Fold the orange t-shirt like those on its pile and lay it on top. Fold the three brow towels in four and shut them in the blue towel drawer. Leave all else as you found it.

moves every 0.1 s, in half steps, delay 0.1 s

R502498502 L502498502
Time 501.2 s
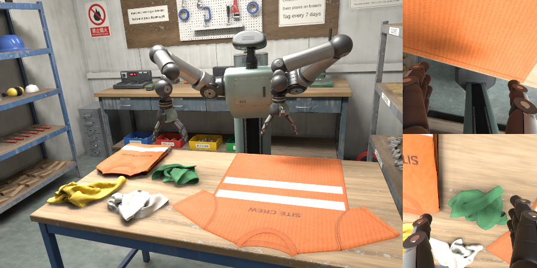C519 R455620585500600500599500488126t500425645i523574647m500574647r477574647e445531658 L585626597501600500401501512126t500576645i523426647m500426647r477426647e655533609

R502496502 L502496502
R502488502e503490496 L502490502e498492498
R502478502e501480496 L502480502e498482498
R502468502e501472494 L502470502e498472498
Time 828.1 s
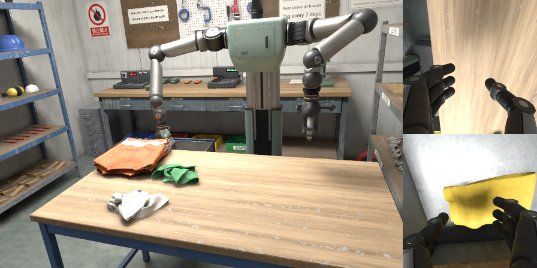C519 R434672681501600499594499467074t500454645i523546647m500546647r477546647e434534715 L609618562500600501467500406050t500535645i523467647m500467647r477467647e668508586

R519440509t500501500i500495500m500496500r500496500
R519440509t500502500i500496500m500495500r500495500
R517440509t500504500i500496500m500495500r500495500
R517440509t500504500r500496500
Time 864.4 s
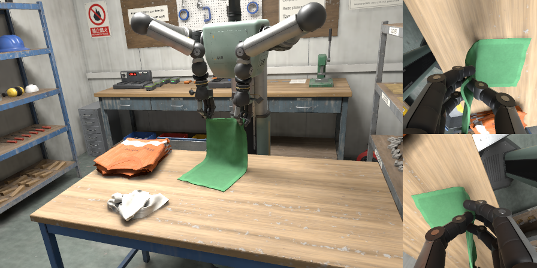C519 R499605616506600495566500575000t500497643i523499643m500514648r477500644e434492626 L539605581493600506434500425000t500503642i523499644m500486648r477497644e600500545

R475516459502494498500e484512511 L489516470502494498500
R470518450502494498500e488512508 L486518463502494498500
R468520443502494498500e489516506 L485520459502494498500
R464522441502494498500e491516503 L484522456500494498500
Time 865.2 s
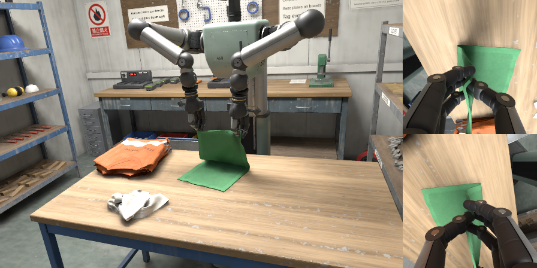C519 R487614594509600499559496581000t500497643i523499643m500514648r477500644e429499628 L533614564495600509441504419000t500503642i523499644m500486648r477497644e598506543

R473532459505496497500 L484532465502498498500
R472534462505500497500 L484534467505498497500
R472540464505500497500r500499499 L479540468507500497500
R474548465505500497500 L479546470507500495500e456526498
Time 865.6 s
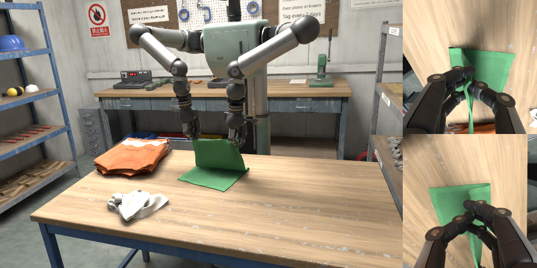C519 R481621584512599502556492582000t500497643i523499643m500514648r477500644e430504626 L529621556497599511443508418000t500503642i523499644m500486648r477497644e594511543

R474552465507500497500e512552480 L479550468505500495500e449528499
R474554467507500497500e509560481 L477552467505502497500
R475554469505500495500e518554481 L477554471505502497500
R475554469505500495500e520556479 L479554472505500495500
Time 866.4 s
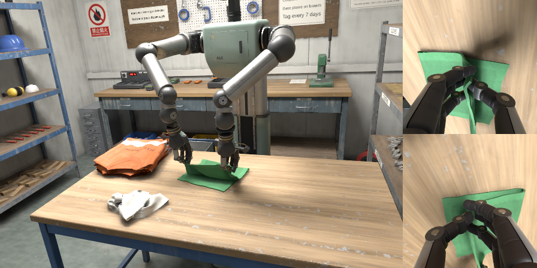C519 R470644569518598512554480582000t500497642i523499643m500514648r477500643e437526618 L519644542504598521443520420000t500503642i523499644m500486648r477497644e573526545

R486530485507500497500e536548482 L490530488507500495500e456546520
R492522490507500497500e535538484 L492522490505500497500
R495512495t500510495 L497510495502500498500
R500502502500500500500
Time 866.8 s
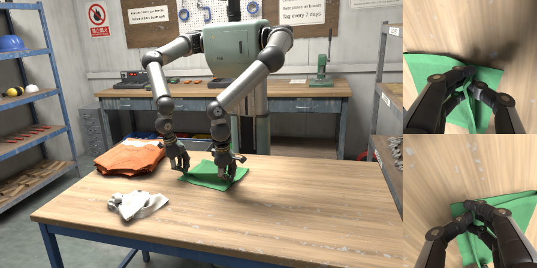C519 R467651565521596516553475581000t500497642i523499643m500514648r477500643e444535614 L516651539507596526444525421000t500503642i523499644m500486648r477497644e564535548

hold
R501498504500500500500
hold
R500500502
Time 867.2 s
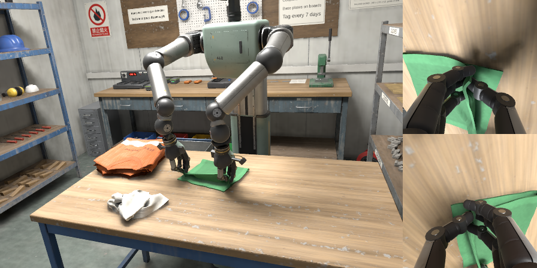C519 R467651565521596517553474581000t500497643i523499643m500514648r477500643e444535614 L516651539508596526444526422000t500503642i523499644m500486648r477497644e563535549

R500498502
hold
L502498502
R497500506 L497500506
R492504509 L492504509
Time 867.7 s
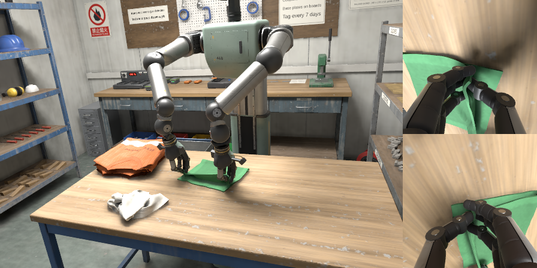C519 R467651565521596517553474581000t500497643i523499643m500514648r477500643e444535614 L516651538508596526444526421000t500503642i523499644m500486648r477497644e563535549

R488506512 L490506510
R488504512 L492504511
R491502506498500502500t500507496i500502500m500487495r500501500 L493502505498500500500t500494497i500499500m500512496r500501500
R496500501497500504500t500501500i500505502m500490497r500504502 L496500499496500501500t500501500i500495501m500508497r500498501
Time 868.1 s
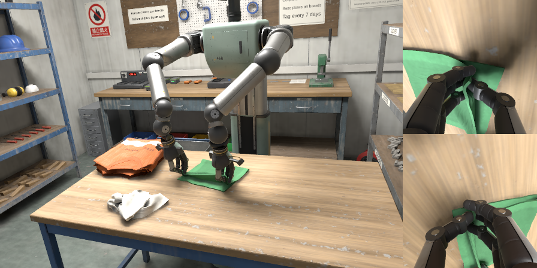C519 R465653566521596517553474581000t500497643i523499643m500514648r477500643e443536615 L514653540508596526444526422000t500503642i523499644m500486648r477497644e562536550

R498500498497500504500t500491502i500511503m500497498r500510503 L498498498495500503500t500510503i500489503m500502499r500491503
R498498498497500506500t500493502i500508503m500494498r500507503 L499498496493500503500t500508503i500492503m500505499r500494502
R498498498495500505500t500489502i500508502m500497498r500509502 L498498498t500511503i500492502m500502499r500491502
R499498496495500505500t500493502i500503501m500496499r500503501 L496498497496500501500t500506502i500497501m500502499r500498501
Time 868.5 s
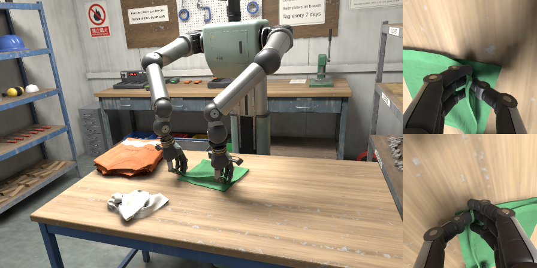C519 R464653566519597515554477581003t500492644i523507646m500512647r477507646e443536615 L513653539507597523443522421004t500509644i523492646m500487647r477491646e562536549

R496498497t500491501i500505500m500501499r500505500 L496498497493500503500t500506500i500495500m500497499r500496500
R496498497497500504500t500498500i500502500m500501500r500501500 L498498498493500503500t500501500i500499500m500499500r500500499
R498498498495502505500t500497500i500505500m500505500r500504500 L498498498493500503500t500503500i500496500m500496501r500497500
R501498496495502505500t500501499i500502500m500503500r500501500 L498500498t500501500i500498500m500498500r500499500
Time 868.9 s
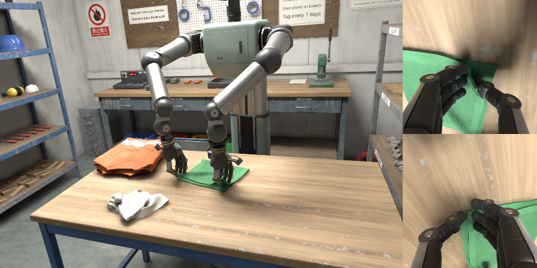C519 R463653564516598512554481582009t500484645i523512646m500511646r477512647e442535615 L512653538505598519443518420010t500515645i523487647m500488646r477487646e563536549

R497498495497500506500t500497500i500505500m500505500r500505500 L498500498496498501500t500504500i500495500m500495500r500495500
R496500497497500504500t500500499i500501500m500501500r500501500 L496498497494498501500t500501500i500499500m500499500r500499500
R493500493493500505500t500496500i500504500m500504500r500504500 L493498493491500503500t500503500i500497500m500496500r500496500
R490498488491500506500t500499500i500501500m500501500r500501500 L490498488491500506500t500501500i500499500m500499500r500499500
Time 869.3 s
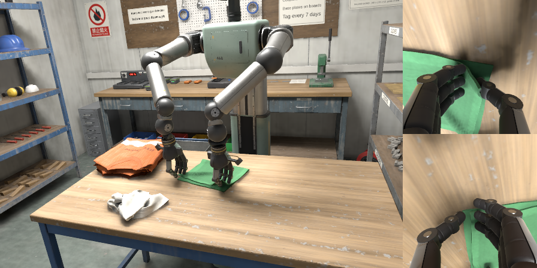C519 R462653563512599509556485582014t500483645i523515646m500515646r477515647e442535615 L512653537504599515444515419016t500518645i523484647m500484647r477484646e563535549

R487496483490500508500t500496500i500504500m500504500r500504500 L489498484489500506500t500504500i500496500m500496500r500496500
R487496483490502508500t500499500i500501500m500501500r500501500 L489498482489500506500t500501500i500499500m500499500r500499500
R489498484490502508500t500496500i500504500m500504500r500504500 L487498483489500506500t500504500i500496500m500496500r500496500
R489498484492500509500t500499500i500501500m500501500r500501500 L489496484489498506500t500501500i500499500m500499500r500499500
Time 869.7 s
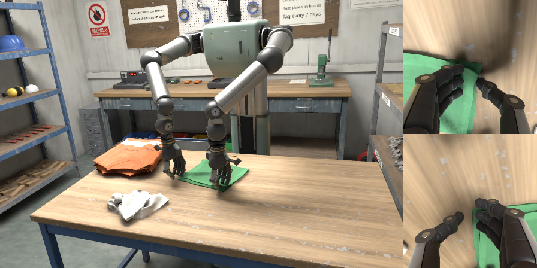C519 R460653559507600502557494582019t500481645i523518646m500518646r477518647e441534616 L509653533500600507443506418021t500520645i523482647m500482647r477482646e564535548

R495484493495500507500t500496500i500504500m500504500r500504500 L495482493t500504500i500496500m500496500r500496500
R501464504t500499500i500501500m500501500r500501500 L503464505496500501500t500501500i500499500m500499500r500499500
R506454511t500496500i500504500m500504500r500504500 L506454509t500504500i500496500m500496500r500496500
R508452514t500499500i500501500m500501500r500501500 L508454512t500501500i500499500m500499500r500499500
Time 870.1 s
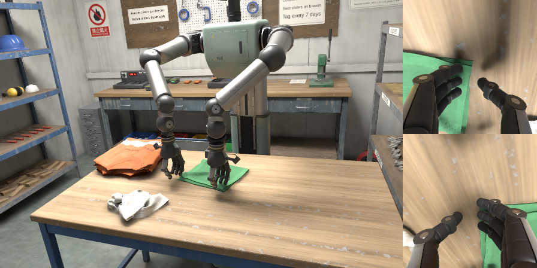C519 R458650557502600498557500582025t500478645i523521646m500520646r477520647e440531616 L507650531497600502443500418026t500522645i523479647m500479647r477479646e567532547

R508454514t500496500i500504500m500504500r500504500 L508454512t500504500i500496500m500497500r500496500
R508454512t500499500i500501500m500501500r500501500 L508454512t500501500i500499500m500499500r500499500
R508454512t500496500i500504500m500504500r500504500 L508454510t500504500i500497500m500497500r500497500
R506456511t500493500i500506500m500506500r500506500 L506456511t500506500i500494500m500494500r500494500
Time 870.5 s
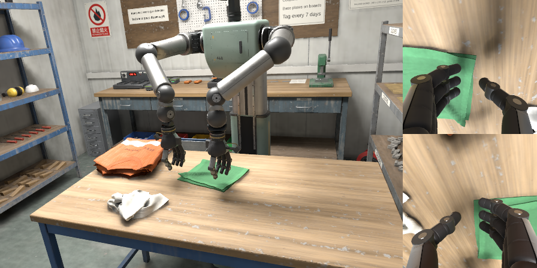C519 R460640559502600498557500582030t500475645i523523647m500523647r477523647e436524618 L509640533497600501443499418031t500525645i523476647m500476647r477476647e571525545

R505470507t500490500i500509500m500510500r500510500 L504468509t500510500i500491500m500491500r500491500
R503488505t500489500i500510500m500510500r500510500 Lt500510500i500490500m500490500r500490500
R502496502 L502498502
hold
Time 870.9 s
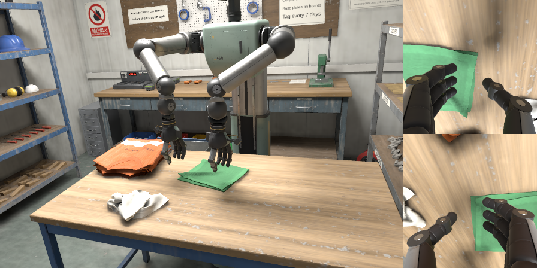C519 R461634561502600498557500582046t500468645i523531647m500531647r477531647e434520620 L510634534497600501443499418046t500532645i523469647m500469647r477469647e573521544

Rt500498500
hold
R502498502500494500500 L503498507500494500500
R506500499500480500500 L507500516500482500500
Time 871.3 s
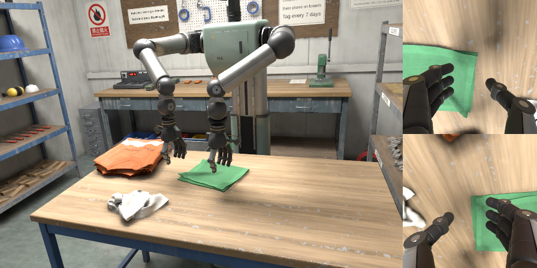C519 R460634561502600498557500582054t500463645i523535647m500535647r477535647e434520620 L510634534497600502443500418054t500536645i523465647m500465647r477465647e573522544

R511500496500470502500 L511500526500470500500e507502497
R513500496500466502500e522490482 L514500535500466498500e510504500
R513502494500464502500 L515500541500464498500e509512497
R516502493500464502500 L518502548500464498500
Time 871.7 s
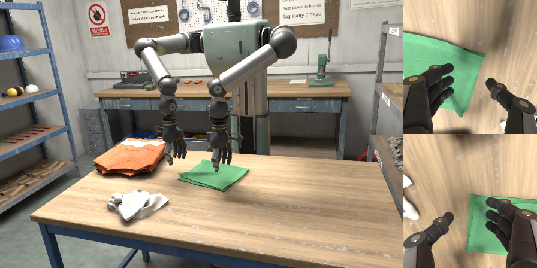C519 R462634560502600499540500592054t500463645i523535647m500535647r477535647e437519618 L511634539497600501460500408054t500536645i523465647m500465647r477465647e576522544

R518502493500466502500 L519502550500466498500
R518502493500466502500e521508486 L519502552500466498500
R520502491500466502500e517518487 L517504552498466498500
R520502491500464502500e519514485 L515504552498464498500
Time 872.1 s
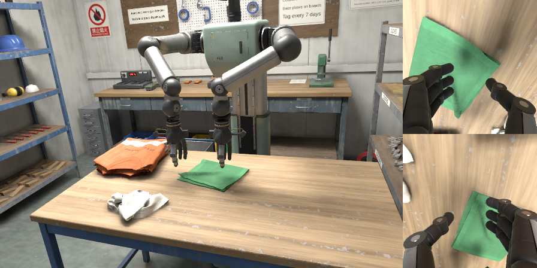C519 R466635558501600499515500599054t500463645i523535647m500535647r477535647e441518615 L515635549499600501485501401054t500536645i523465647m500465647r477465647e579525543

R519504493500466502500e524502482 L513504551500464498500
R521504494500466500500e525502484 L513504549500466498500
R523504494502466500500e526508482 L510504545500466500500
R526506492500466502500e525512484 L505506541500466500500
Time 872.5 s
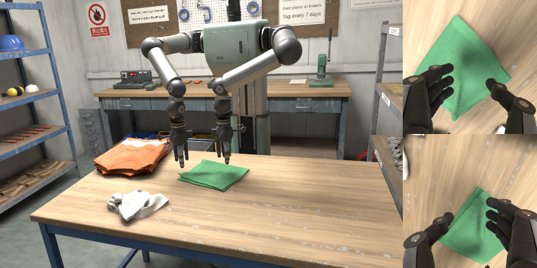C519 R470636555500600500488500599054t500463645i523535647m500535647r477535647e445519612 L518636560500600500512500401054t500536645i523465647m500465647r477465647e580528543

R530510493500464502500i500499500e528516483 L501510541500464498500i500501500r500501500
R532512492500466500500 L496512542502464500500
R536516492500466500500t500501500m500499500r500499500 L494516544502466500500t500499500m500501500
R538518493500466500500e533524484 L494518544500466500500
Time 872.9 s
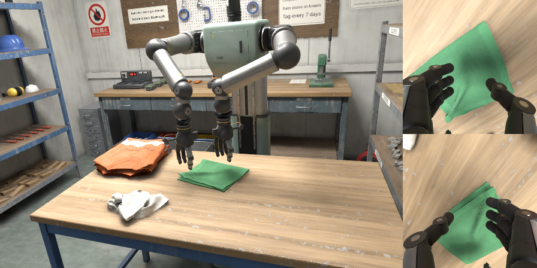C519 R476638553500600500463500593054t500463645i523535647m500535647r477535647e451521609 L518638569500600500538500407054t500536645i523465647m500465647r477465647e578532544

R540518493500466500500e533526488 L492518543500466500500
R538518495500466500500e533528486 L491518541500466500500
R536516494500466500500t500501500i500499500e533526488 L491516537500466500500i500501500m500501500r500501500
R532516494500466500500m500499500r500499500e530528491 L492516533502466500500
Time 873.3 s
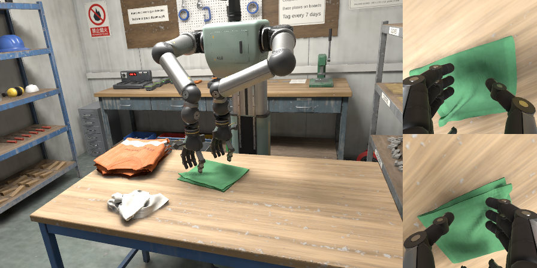C519 R484642551499600501440499580053t500464645i523535647m500534647r477534647e458526606 L517642577500600500560500420053t500536645i523466647m500466647r477466647e574538546

R527514495500466502500e527526495 L493514529502466500500
R523510498500466502500i500499500 L494510521500466500500t500499500i500501500m500501500r500501500
R516506499500470500500t500501500 L497508516500470500500
hold
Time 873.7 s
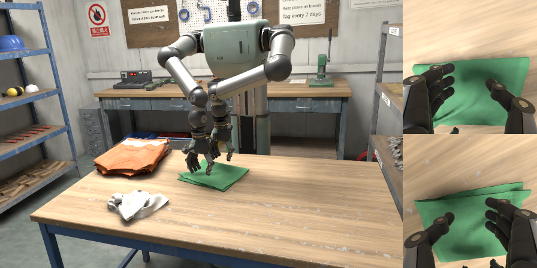C519 R491646550499600501421498562052t500464645i523534647m500534647r477534647e463530604 L515646583499600501579501438052t500536645i523466647m500466647r477466647e571544548

L499500504500496502500
hold
hold
hold
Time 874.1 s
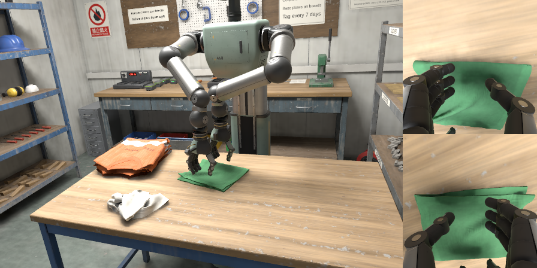C519 R491646549499600501417499556051t500465645i523533647m500534647r477534647e465530604 L515646584498600501583502444051t500535645i523467647m500467647r477467647e572545548

hold
L500498502
R500498502
hold
L500498502
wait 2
R499504504 L500504502
R497514504 L500512502
R497522504 L500522500
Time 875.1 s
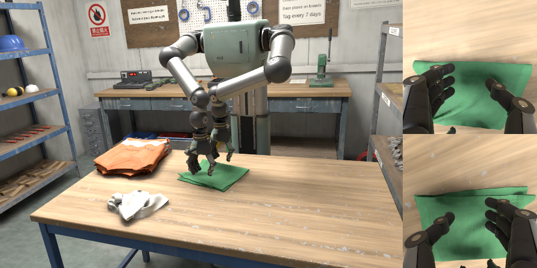C519 R491647549499600501418499557051t500465645i523533647m500534647r477534647e465530604 L515647584498600501583502444051t500535645i523467647m500467647r477467647e572545548

R497526504 L500526500
R496526501e508536503 L500528502
R497526504e505542507 L500526502
R495524503e507534505 L500522502
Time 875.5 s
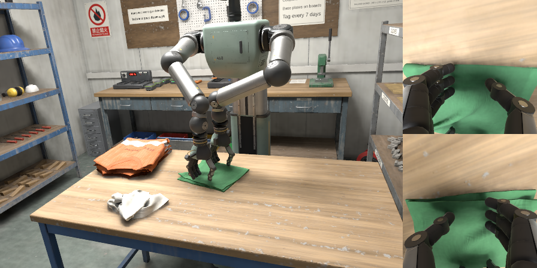C519 R491653549499600501417499556051t500465645i523533647m500534647r477534647e466535604 L514653583499600501583502444051t500535645i523467647m500467647r477467647e571548549

R497518504 L498518502
R500510502 L500510502
R500504502
Lt500499499
